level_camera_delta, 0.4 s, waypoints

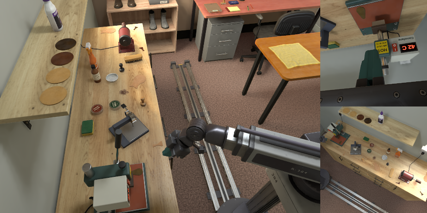R 18 789 413, -57 82 -8, 15 0 -99, 0. Base. Camera 1077, -1 76 64, 100 2 0

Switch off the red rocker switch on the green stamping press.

R500597500500500502500
